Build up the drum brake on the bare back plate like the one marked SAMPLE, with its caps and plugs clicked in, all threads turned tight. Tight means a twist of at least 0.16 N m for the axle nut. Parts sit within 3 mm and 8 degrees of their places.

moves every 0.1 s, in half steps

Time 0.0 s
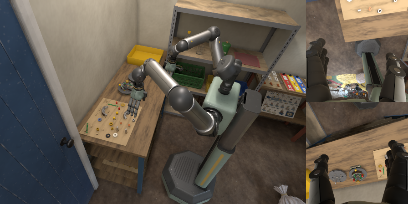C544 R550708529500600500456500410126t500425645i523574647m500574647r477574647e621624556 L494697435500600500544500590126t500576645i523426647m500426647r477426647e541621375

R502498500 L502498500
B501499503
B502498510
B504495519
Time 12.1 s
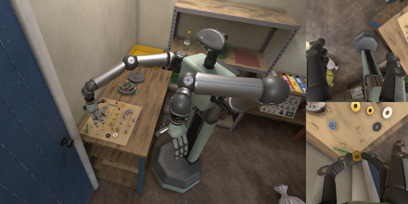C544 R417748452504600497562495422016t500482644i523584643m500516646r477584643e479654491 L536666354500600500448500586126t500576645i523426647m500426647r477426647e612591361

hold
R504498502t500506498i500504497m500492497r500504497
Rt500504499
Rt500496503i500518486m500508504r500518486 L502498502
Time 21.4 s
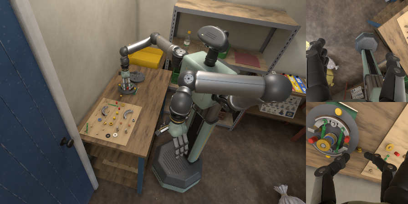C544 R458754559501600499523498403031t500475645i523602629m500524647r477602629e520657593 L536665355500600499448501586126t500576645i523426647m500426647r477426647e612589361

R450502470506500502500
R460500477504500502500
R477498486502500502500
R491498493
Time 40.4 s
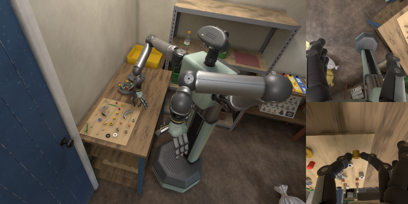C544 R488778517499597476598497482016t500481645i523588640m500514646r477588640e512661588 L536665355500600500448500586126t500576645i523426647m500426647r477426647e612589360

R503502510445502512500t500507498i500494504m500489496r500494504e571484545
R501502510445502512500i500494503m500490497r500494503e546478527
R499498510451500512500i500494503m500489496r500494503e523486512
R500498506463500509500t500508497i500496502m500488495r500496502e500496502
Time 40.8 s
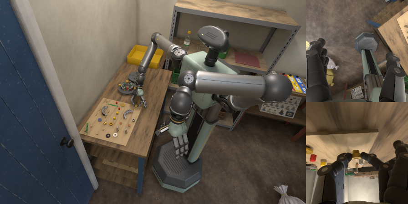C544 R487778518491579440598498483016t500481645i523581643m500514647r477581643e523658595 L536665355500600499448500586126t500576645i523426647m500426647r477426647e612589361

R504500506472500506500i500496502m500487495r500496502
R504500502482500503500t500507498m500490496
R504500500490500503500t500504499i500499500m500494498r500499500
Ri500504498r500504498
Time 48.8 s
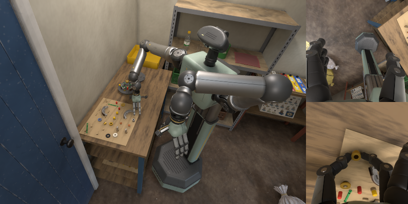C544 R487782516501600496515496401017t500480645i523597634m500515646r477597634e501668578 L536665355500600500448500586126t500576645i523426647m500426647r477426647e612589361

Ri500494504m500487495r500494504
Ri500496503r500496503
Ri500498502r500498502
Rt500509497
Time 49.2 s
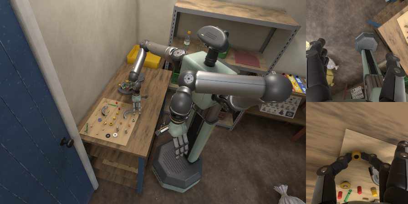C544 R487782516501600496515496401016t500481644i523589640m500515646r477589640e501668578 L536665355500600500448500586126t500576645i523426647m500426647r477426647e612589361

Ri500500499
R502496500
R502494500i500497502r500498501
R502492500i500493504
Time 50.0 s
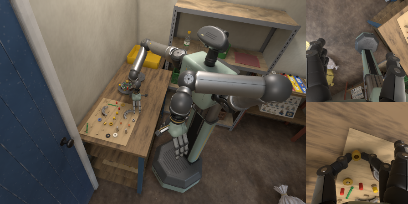C544 R487778518501600496515496401016t500481644i523583643m500515646r477585642e503666580 L536665355500600500448500586126t500576645i523426647m500426647r477426647e612589361

R502446558500496500500i500499500r500498501
R502428586500494500500i500499500r500497501
R504418604500494500500
R504420616500492500500i500497501r500497501e609458560
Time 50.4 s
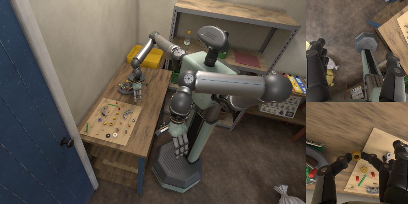C544 R486762538501600496519496402016t500481644i523581644m500515646r477581644e519656593 L536665355500600500448500586126t500576645i523426647m500426647r477426647e612589361

R503428624500490500500i500497501r500497501e612470548
R503448624500488500500e594472531
R501466626502486500500e578474520
R501484626502486500500e559478512
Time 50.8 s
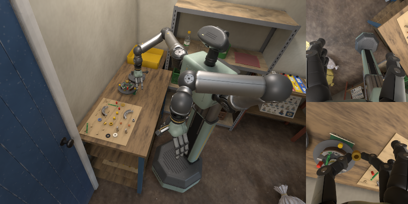C544 R486752566502600496529496404016t500481644i523578645m500515646r477579644e541649601 L536665355500600500448500586126t500576645i523426647m500426647r477426647e612589361

R501494626502484500500e545484507
R501498626502484500500e530486504
R503498626502484500500e522486502
R503498626502484502500e510486499
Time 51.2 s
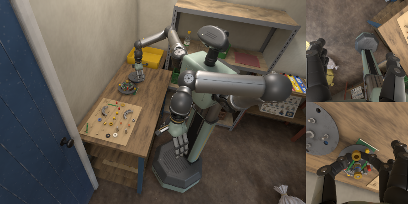C544 R486751595503600497540496408016t500481644i523578645m500515646r477579644e549645602 L536665355500600499448500586126t500576645i523426647m500426647r477426647e612589361

R503498624500486502500e500488498
R503498624500488500500e486492497
R501498624502488500500e474498496
R502506616502490500500e464506495
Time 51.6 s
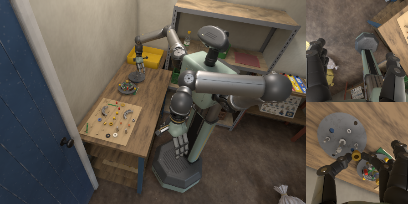C544 R486751622503600497548496413016t500481644i523578645m500515646r477579644e547644602 L536665355500600499448500586126t500576645i523426647m500426647r477426647e612589361

R504516606502494502500e455518493
R502530586502496502500
R502544562
R503558538502498500500
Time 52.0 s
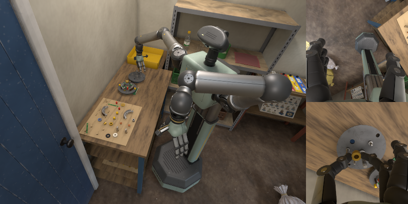C544 R487758638503600497551496414016t500481644i523578645m500515646r477579644e537649600 L536665355500600499448500586126t500576645i523426647m500426647r477426647e612589361

R501564520 L504500498
R503558508
R504546502
R504528498
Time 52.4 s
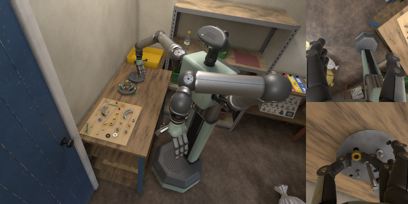C544 R486772641504600498551496414016t500481644i523578645m500515646r477579644e530655598 L536665355500600500448500586126t500576645i523426647m500426647r477426647e612589360

R502514498
hold
R502500498
hold
hold
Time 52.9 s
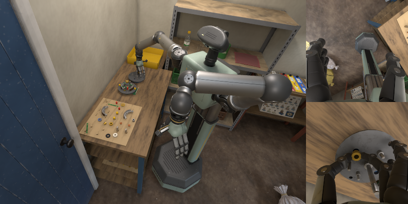C544 R486774641503600498551497414016t500481644i523578645m500515646r477579644e529656597 L536665355500600499448500586126t500576645i523426647m500426647r477426647e612589360

hold
R504500500
R504502500
R502504500
R502504500
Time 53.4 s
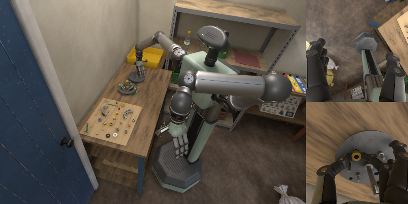C544 R486774641503600498551497414016t500481644i523578645m500515646r477579644e528656597 L536665355500600499448500586126t500576645i523426647m500426647r477426647e612589360

R506502500
R506500502
R504498500
R502498496
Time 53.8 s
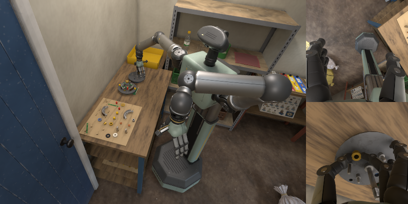C544 R487775642503600498551497414016t500481644i523578645m500515646r477579644e528657597 L536665355500600499448501586126t500576645i523426647m500426647r477426647e612589360

R500498496
R498498498
R500498500
R502498502
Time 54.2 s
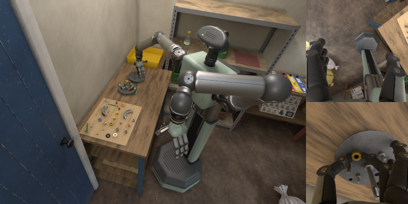C544 R486775641503600498551497414016t500481644i523578645m500515646r477579644e528657597 L536665355500600499448500586126t500576645i523426647m500426647r477426647e612589360

R506498502
hold
R506498498
R504498496
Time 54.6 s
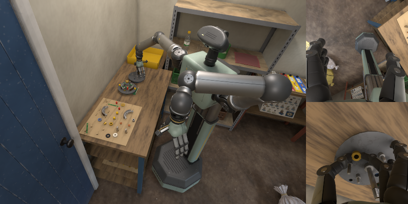C544 R487776641503600498551497414016t500481644i523578645m500515646r477579644e528657597 L536665355500600499448501586126t500576645i523426647m500426647r477426647e612589361

R502498498
R500498500
hold
R502500500
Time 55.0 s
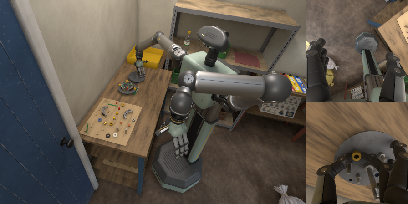C544 R487776641503600498551497414016t500481644i523578645m500515646r477579644e528657597 L536665355500600499448500586126t500576645i523426647m500426647r477426647e612589360

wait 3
Rt500507498m500491497r500499500
Rt500502499m500497499
Rt500499500m500501500r500501500
Rr500501500
Rt500499500
Rt500499500m500501500
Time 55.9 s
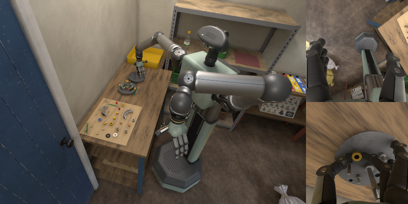C544 R486776641503600498551497414019t500480644i523578645m500517646r477579644e528657597 L536665355500600499448501586126t500576645i523426647m500426647r477426647e612589361

Rt500497500m500502500
Rt500496500m500503500
Rm500502500
Rt500498500m500501500
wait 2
R504490500502500502500
R504482498t500500501i500525484m500499500r500524485
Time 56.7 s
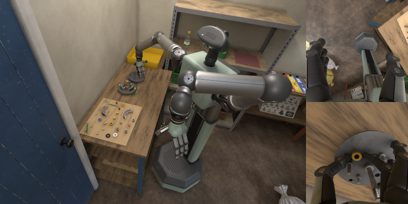C544 R486775641503600499551498414025t500477644i523578645m500519646r477579645e529657597 L536665355500600499448501586126t500576645i523426647m500426647r477426647e612589361

R504478496504500504500t500503501m500496500
R504478498506500504500
R504484500504500504500t500504500i500507494m500496500
Rt500505500m500496500
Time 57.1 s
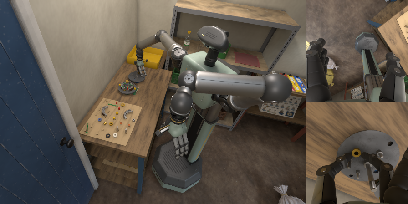C544 R487772641501600502551501414020t500479645i523602630m500516646r477601630e533653599 L536665355500600499448500586126t500576645i523426647m500426647r477426647e612589361

R500502498t500505500m500496500
R500508498t500505500m500496500
R502510498t500505500m500495500
R504510500t500505500m500495500
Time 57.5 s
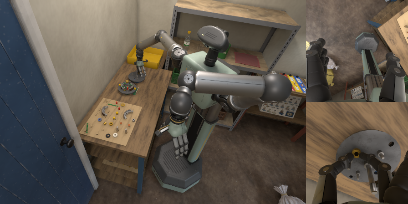C544 R487773641500600502551502414010t500484645i523602629m500512646r477602629e533654599 L536665355500600499448501586126t500576645i523426647m500426647r477426647e612589361

R502510500t500505500
R502514500t500505500m500494500
R502516500t500505500
R502520500t500506500m500493499
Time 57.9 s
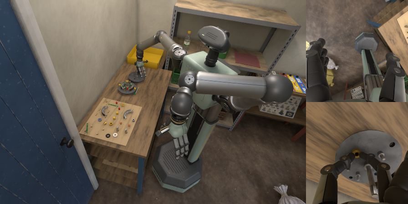C544 R487774641500600502551502414008t500487645i523602629m500512648r477602629e531655598 L536665354500600500448500586126t500576645i523426647m500426647r477426647e612589361

R504518500m500492499
Rt500506499
Rt500503499m500496498
Rt500503499m500495498
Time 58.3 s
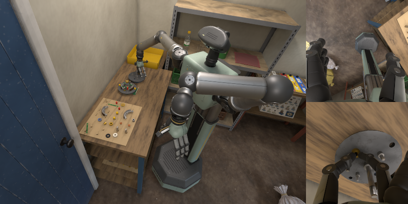C544 R487774641500600502551502414003t500489646i523602629m500510647r477602629e531655598 L536666354500600500448500586126t500576645i523426647m500426647r477426647e612589361

R502512502t500502499m500496499e498508500
R502506500t500500499m500499500e502506500
R502498500t500496499m500504500e502500504
R502492502t500498500m500501500e502496500
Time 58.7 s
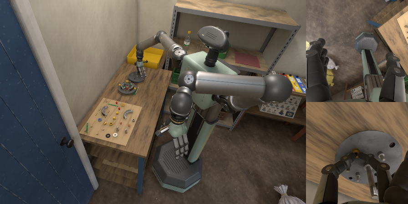C544 R487774641500600502551502414004t500488645i523602629m500510646r477602629e532655599 L536665355500600500448500586126t500576645i523426647m500426647r477426647e612589361

R502488502t500495500m500505500e504498504
R504486498t500493500m500507500
R504486496t500490500m500510500
R504490498
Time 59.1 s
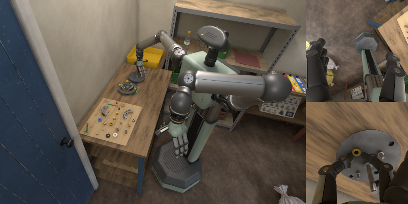C544 R487772641500600502551502414017t500482645i523602629m500517646r477602629e534655599 L536665355500600500448500586126t500576645i523426647m500426647r477426647e612589361

R504496500
hold
hold
hold
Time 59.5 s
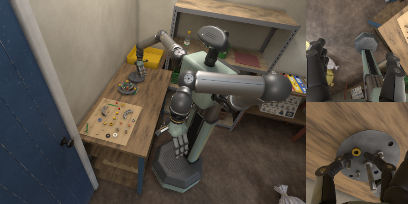C544 R487772641500600502551502414027t500477645i523602629m500522647r477602629e534654599 L536665355500600499448501586126t500576645i523426647m500426647r477426647e612589361

R502490498t500498500m500502500
R502480498
R502464494
R499448486
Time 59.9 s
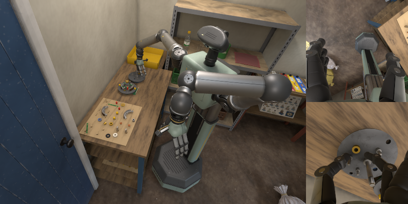C544 R486768640500600502551502414031t500475645i523602629m500524647r477602629e536652600 L536665355500600499448501586126t500576645i523426647m500426647r477426647e612589361

R494432468
R486424447498498502500
R476434423496498504500
R469452404494498504500
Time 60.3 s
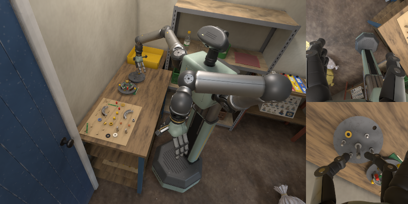C544 R483754629499600501552502415031t500475645i523602629m500524647r477602629e544645601 L536665355500600499448501586126t500576645i523426647m500426647r477426647e612589361

R464470388492498505500e514500503
R462486384492498505500e502510502
R461494380492498507500e494512500
R463498380491496509500e492516501
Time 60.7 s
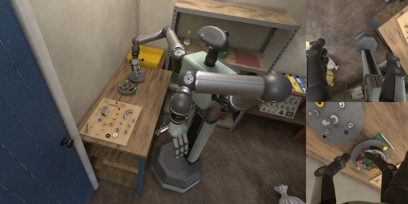C544 R474750604495600496553500415031t500475645i523602629m500524647r477602629e545646602 L536665355500600499448501586126t500576645i523426647m500426647r477426647e612589361

R463498382489496511500e490518501
R463500382487496511500
R463500382487496511500
R463498382485496511500
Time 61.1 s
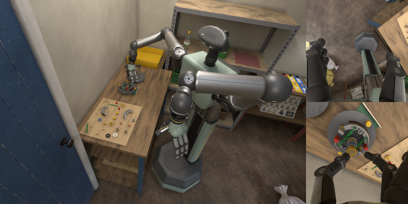C544 R465751577487598487556497417031t500475645i523602629m500524647r477602629e541649601 L536665355500600499448500586126t500576645i523426647m500426647r477426647e612589360

R463498382483494513500
R463498382483494515500
R465498382483494515500e467522492
R463498380483494513500
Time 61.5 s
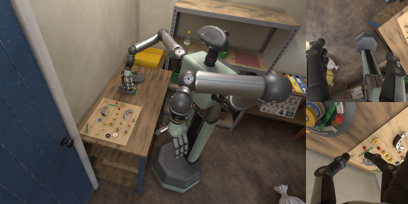C544 R456751551478594475560493420031t500475645i523602629m500524647r477602629e534653599 L536665355500600499448501586126t500576645i523426647m500426647r477426647e612589360

R463498382483494513500
R464500384485494513500
R463500382485494511500
R463502382487496511500
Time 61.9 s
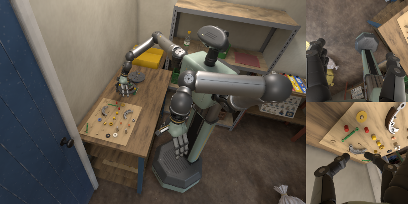C544 R447752524471588462564489424031t500475645i523602629m500524647r477602629e522656594 L536665355500600499448501586126t500576645i523426647m500426647r477426647e612589360

R463510382489496509500
R463522382489496509500
R463538380491498509500
R464554384492498507500
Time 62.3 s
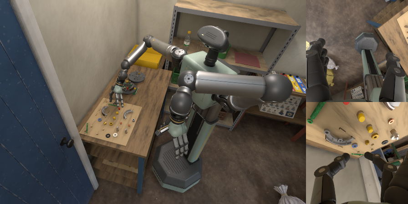C544 R440756501467583455567487427031t500475645i523602629m500524647r477602629e505661582 L536665355500600499448501586126t500576645i523426647m500426647r477426647e612589360

R464564386492498505500
R469568398494498504500e429540411
R476558418496498504500e446538420
R479544437496500504500e465534438
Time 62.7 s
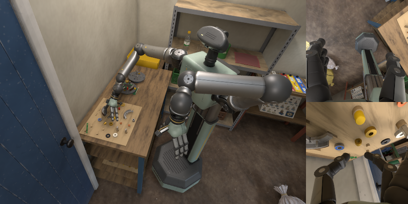C544 R431772475465580451569485429031t500475645i523602629m500524647r477602629e490670564 L535665354500600499448501586126t500576645i523426647m500426647r477426647e612589361

R489530463
R497514482
R500506494
hold
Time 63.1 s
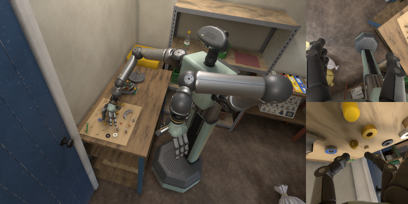C544 R429777469464579450568485428031t500475645i523602629m500524647r477602629e487674558 L536665355500600499448500586126t500576645i523426647m500426647r477426647e612589361

hold
hold
R502504498
R502512498
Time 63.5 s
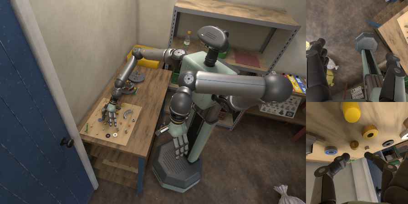C544 R429778469464579450568485428031t500475645i523602629m500524647r477602629e487674558 L536665354500600500448500586126t500576645i523426647m500426647r477426647e612589361

R502518500
R502522500500502500500
R502522502
R502516500
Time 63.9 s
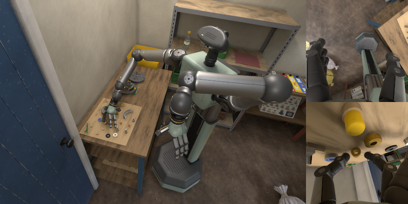C544 R429783469464579450568485428031t500475645i523602629m500524647r477602629e487677556 L536665354500600500448500586126t500576645i523426647m500426647r477426647e612589361

R502510500
R502506500
R504506502
hold
Rt500498501
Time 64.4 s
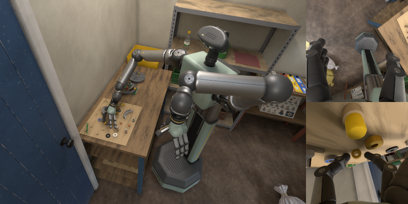C544 R429783469463579450568486428030t500476644i523602629m500524647r477602629e487678555 L536665354500600500448500586126t500576645i523426647m500426647r477426647e612589360

Rt500500501m500498500
Rt500504501m500495500
hold
Rt500505500m500495500
Rt500505500m500495500
